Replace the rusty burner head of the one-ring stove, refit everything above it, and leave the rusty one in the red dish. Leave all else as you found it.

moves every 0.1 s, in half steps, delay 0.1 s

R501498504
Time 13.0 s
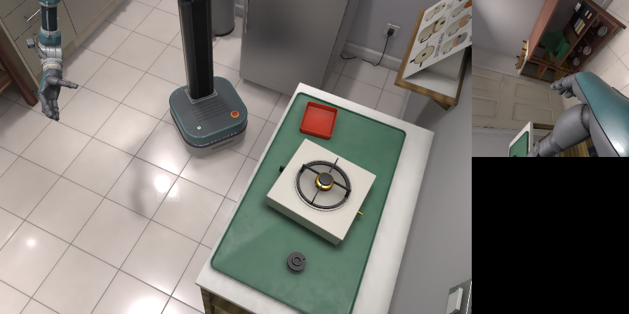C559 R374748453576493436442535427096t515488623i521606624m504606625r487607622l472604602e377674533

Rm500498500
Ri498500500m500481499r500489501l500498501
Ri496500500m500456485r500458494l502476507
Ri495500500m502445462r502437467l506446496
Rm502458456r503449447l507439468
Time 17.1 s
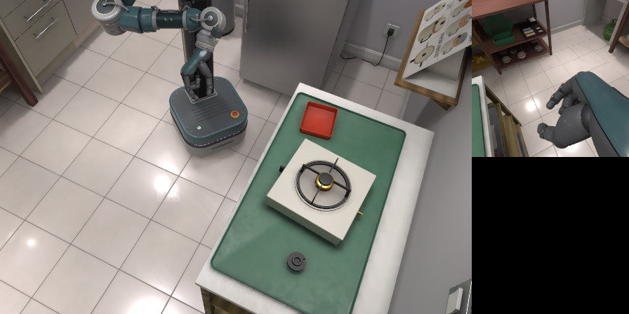C559 R486733450527578444407507464014t515526624i515567625m506544574r490540566l479539560e417703502

R495490512494506510500e509492494
hold
hold
hold
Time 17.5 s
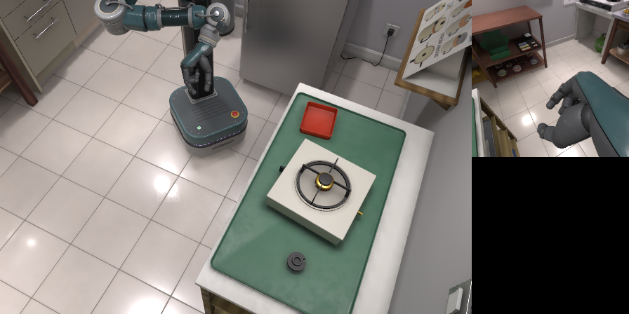C559 R485731451520577440405500468014t515526624i515567625m506544574r490540566l479539560e420701500

hold
hold
R503500505
hold
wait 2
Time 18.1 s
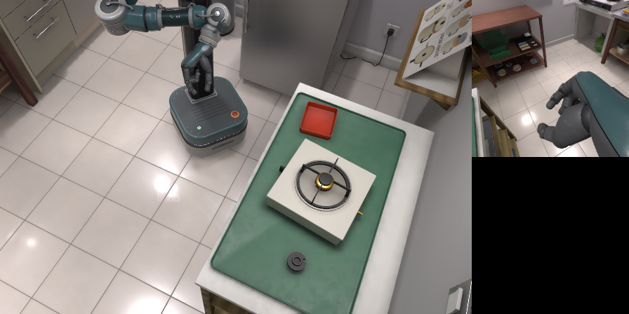C559 R485731451520578440405500468014t515526624i515567625m506544574r490540566l479539560e420701500

B501499501
B504495507
B509488517
B515480529
B522472540
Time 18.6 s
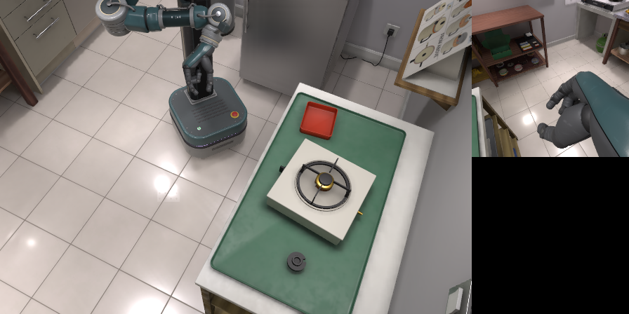C559 R487731450522578441406500466014t515526624i515567625m506544574r490540566l479539560e421701497

B527465549
B532460558
B536456564
B540453570
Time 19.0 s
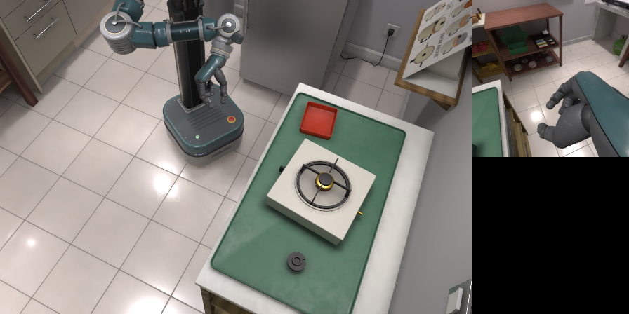C559 R500731437529578444411500454014t515526624i515567625m506544574r490540566l479539560e429701475

B541451573
R501498504 B542450575
B542450574
B541451572
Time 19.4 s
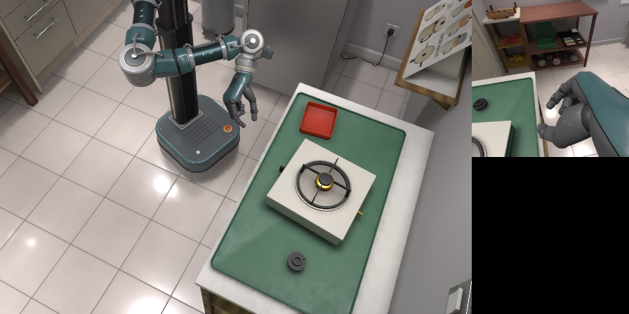C559 R525731421540578451422500437014t515526624i515567625m506544574r490540566l479539560e447701444

B539454569
B535457564
B531462556
B526467547
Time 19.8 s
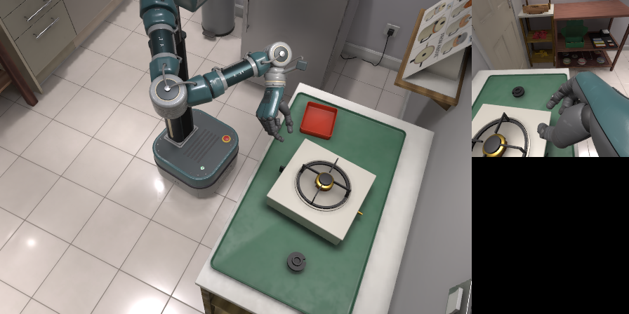C559 R551731410548578460436500423014t515526624i515567625m506544574r490540566l479539560e470701418

B521474538
B514481528
B508489516
hold
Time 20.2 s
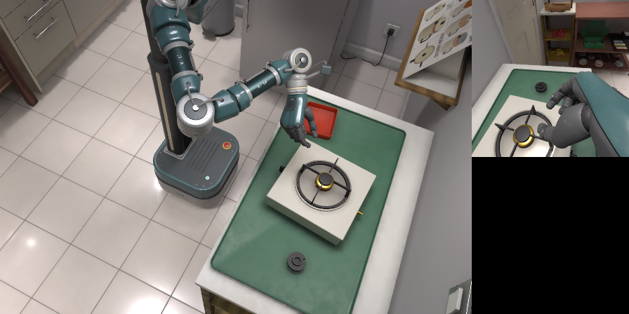C559 R568731406553578466445500416014t515526624i515567625m506544574r490540566l479539560e486701405

hold
hold
hold
hold
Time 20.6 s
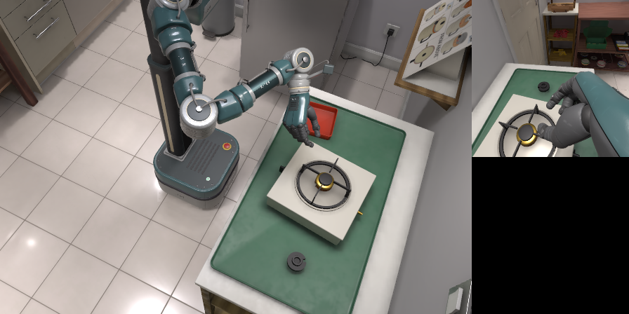C559 R568731407553578466446500416014t515526624i515567625m506544574r490540566l479539560e487701404

hold
hold
hold
hold
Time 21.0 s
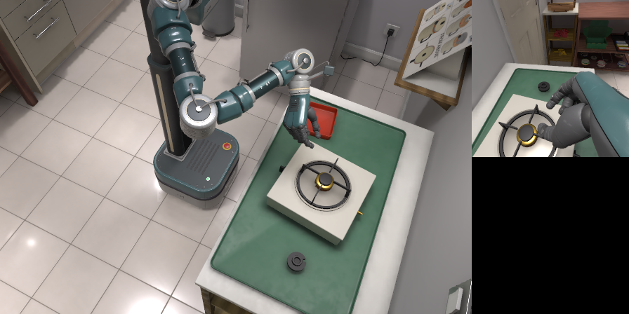C559 R569731406553578466446500416014t515526624i515567625m506544574r490540566l479539560e487701404

R499506502e498506499
R499520502e498520499
R499536502e498538501
R499548502e498548501
